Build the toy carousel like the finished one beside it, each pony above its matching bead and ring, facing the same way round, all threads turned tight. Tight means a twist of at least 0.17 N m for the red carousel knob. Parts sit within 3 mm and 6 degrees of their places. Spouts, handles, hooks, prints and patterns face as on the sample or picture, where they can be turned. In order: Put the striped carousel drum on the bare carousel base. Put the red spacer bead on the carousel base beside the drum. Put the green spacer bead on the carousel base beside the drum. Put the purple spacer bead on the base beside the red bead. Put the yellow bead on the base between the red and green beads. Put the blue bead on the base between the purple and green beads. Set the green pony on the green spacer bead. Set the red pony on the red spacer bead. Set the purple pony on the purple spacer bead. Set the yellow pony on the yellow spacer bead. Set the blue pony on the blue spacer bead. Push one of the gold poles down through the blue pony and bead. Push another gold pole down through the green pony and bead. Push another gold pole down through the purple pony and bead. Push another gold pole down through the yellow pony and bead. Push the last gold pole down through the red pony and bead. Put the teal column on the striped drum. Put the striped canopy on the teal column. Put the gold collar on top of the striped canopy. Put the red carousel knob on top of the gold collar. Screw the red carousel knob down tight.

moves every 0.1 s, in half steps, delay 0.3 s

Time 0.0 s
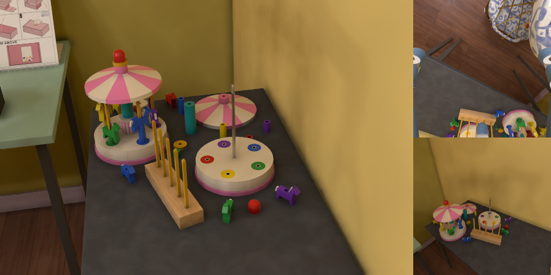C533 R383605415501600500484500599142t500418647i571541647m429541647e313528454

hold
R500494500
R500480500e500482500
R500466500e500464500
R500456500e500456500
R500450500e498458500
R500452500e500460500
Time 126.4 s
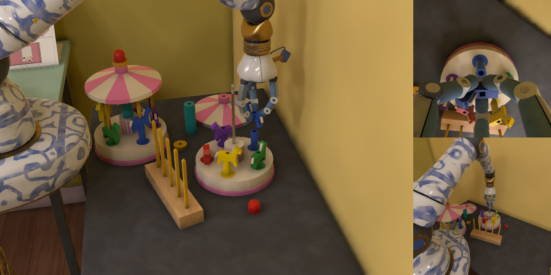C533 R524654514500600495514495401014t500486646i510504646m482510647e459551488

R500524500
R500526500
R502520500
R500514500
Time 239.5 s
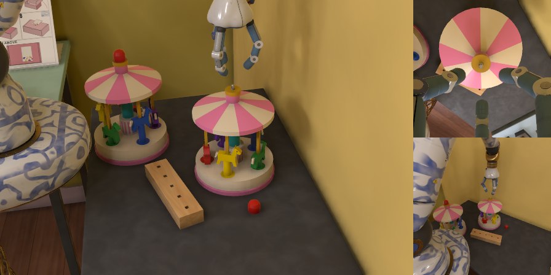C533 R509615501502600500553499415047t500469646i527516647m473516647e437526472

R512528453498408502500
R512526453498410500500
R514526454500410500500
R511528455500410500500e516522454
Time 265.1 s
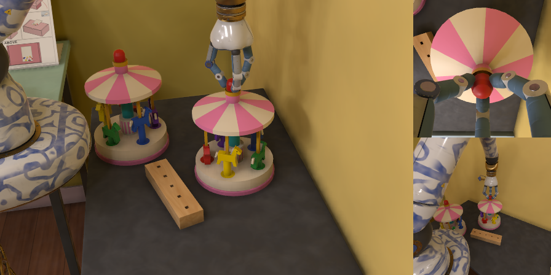C533 R509628503501600500592499460020t500482646i516509645m485510646e443531470

hold
R498504500500526500500
R498504502500552500500
R498504502500562502500
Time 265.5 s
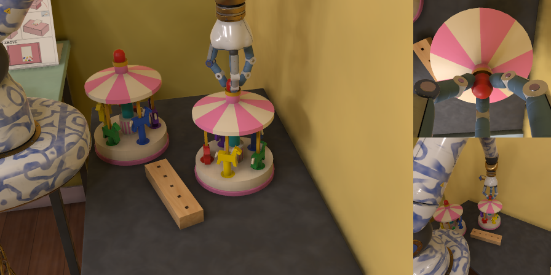C533 R509628503501600500589499455020t500482646i516509645m485509646e443530470

R498504502500560502500
R498504502500544500500
R498504502500524500500
R500504502500510500500
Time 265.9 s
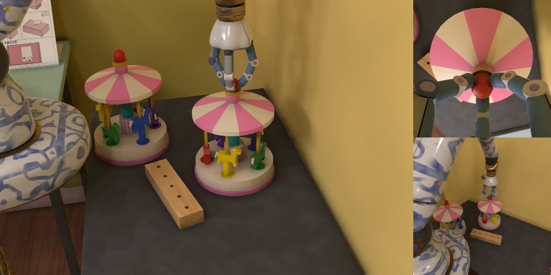C533 R509628503501600500566499425020t500482646i516509645m485509646e442530474

hold
hold
R500504500500526500500
R500504502500554500500e501502506
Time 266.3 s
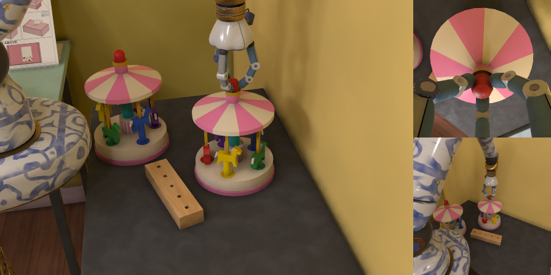C533 R509628503501600500552499414020t500482646i516509645m485509646e442529474

R500504502500562500500
R500504502500560500500
R500504502500544500500
R500504502500524500500m517486489
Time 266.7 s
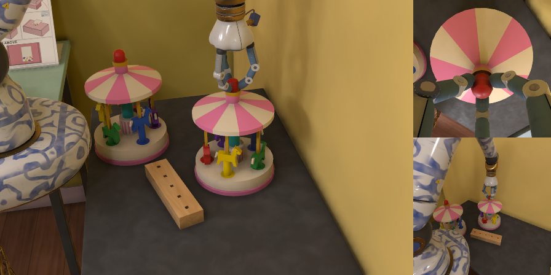C533 R509628503501600500533499406020t500482646i516509645m485509646e441529475

hold
hold
R500506500500526502500
R500506500500554502500
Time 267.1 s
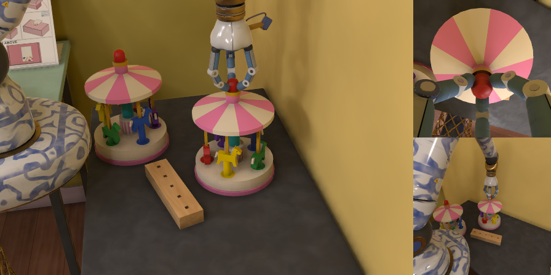C533 R509628503501600500499500400020t500482646i516509645m485509646e441529477

R500504502500564500500
R500506500500560500500
R500506500500544500500
R500504500500524500500
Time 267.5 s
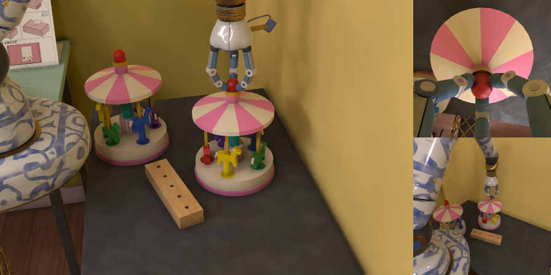C533 R509628503501600500473500404020t500481646i516509645m485509646e440529480

R500504500500510500500
hold
hold
R500506500500526502500
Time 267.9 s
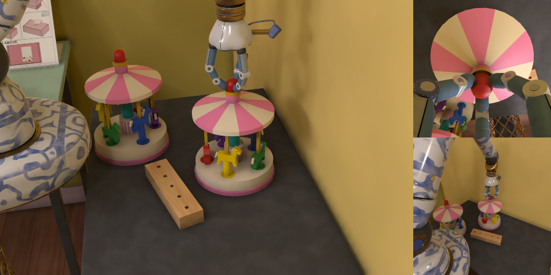C533 R509628503501600501446501416020t500481646i516509645m485509646e440528481

R500506500500552502500
R500506500498562500500
R500506500498560500500
R500506500500544502500i484489491m517486490
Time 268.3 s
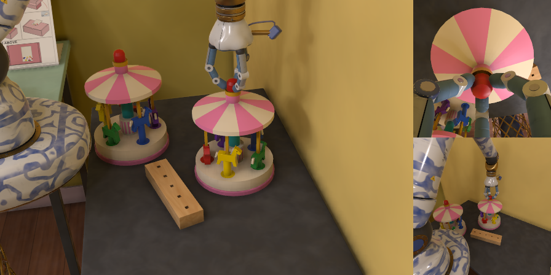C533 R509628503501600501439501421020t500481646i516509645m485509646e440529482

R502506500500524502500
R500506500500510500500
hold
hold
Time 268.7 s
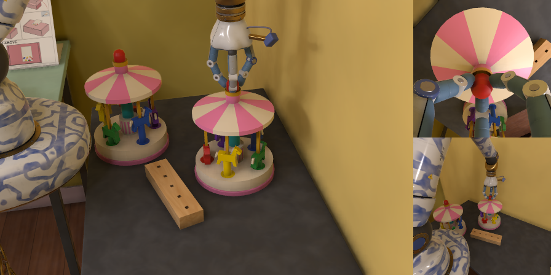C533 R509628503501600500412501453020t500481646i516509645m485508646e439529485

R500504498t500512495i488491494m513489493
Rt500504498i496497498m505496498
R500502500t500499500i501500500m500501500
Rt500499500i501501500m499501500
R502500500t500499500i501501500m499501500
R500498500500490500500t500498500i502501500m498500500
R500498500500452500500t500494500i505503500m494503500
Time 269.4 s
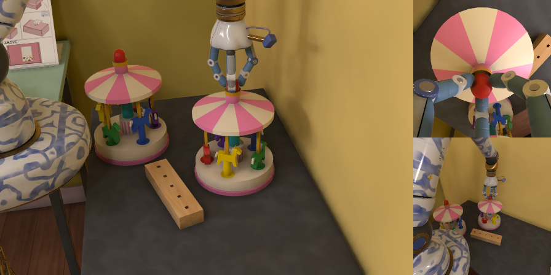C533 R509628503501600501410501457022t500480646i517509646m484509646e439528485

R500500500500410500500t500494500i506503500m493504499
R500500500500390500500m495503500
R500500500500388500500t500498500i503501501m497502500
R500500500500388500500
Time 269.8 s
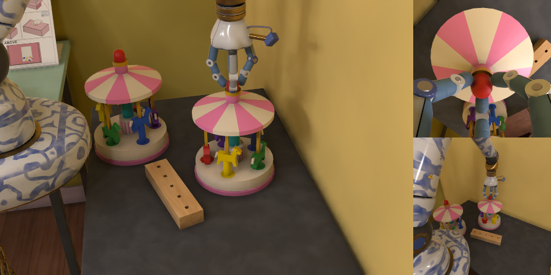C533 R509628503501600500418501443028t500477646i519511646m481511647e439528484

R500500500500388500500e507502471
R500500500500388500500t500499500
R500500500500390500500
R500500502500390500500
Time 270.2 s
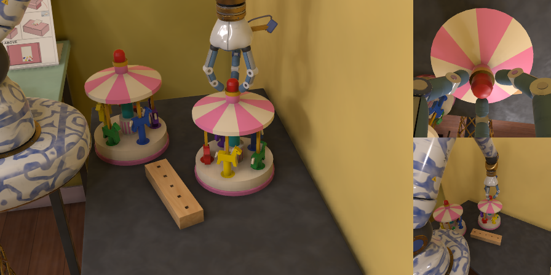C533 R509628503501600500499500400039t500473646i524514646m476514646e441529478

R498500500502388500500
R498500498502388500500
R500500498500388500500e511508469
R500500500500388500500
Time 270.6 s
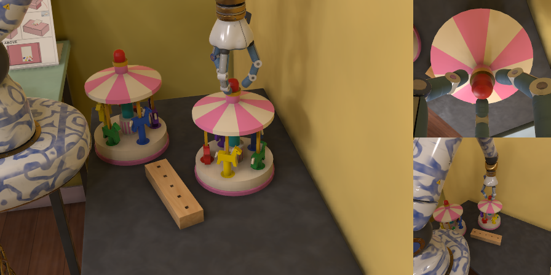C533 R509628503501600500575499434040t500472646i524514647m476514646e442530473

R500500500500390500500
R500498500500390500500
R500500500500388500500t500502500i497499500m502499500e513516468
R500500500500388500500t500504500i496498500m504498500
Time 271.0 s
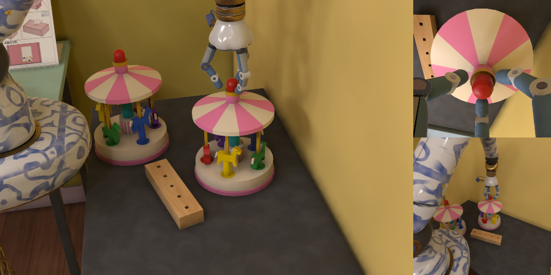C533 R509628503501600501599499514040t500472646i524513647m476514646e444531466

R500500500500396500500i496498500
R500500500500436500500t500504500i496498500m504498500
R500500500t500504500i496498500m504498500
Rt500504500i496498500m504498500
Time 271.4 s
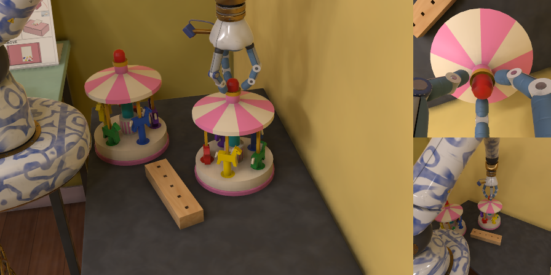C533 R509628503501600501554499584035t500474646i522512647m478513646e447535460

Rt500504500i496497500m504497500
Rt500504500i496497500m500499500
Rt500504501i499500500
R500500500500504500500t500503498i494497497m506497497
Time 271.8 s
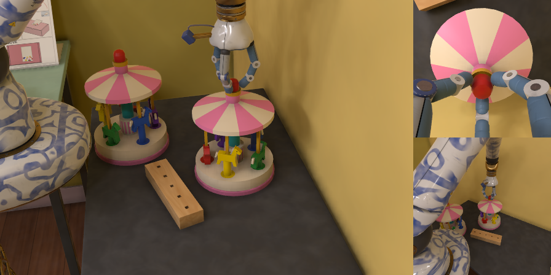C533 R509628503501600501538499593026t500479646i518510647m482511647e447535459

R500502500500528500500t500508496i487492493m515492493
R500504500500552500500t500513493i481489489m520489489
R498502500500562500500m518489490
R498504500500560500500t500514493i481490489m518488490
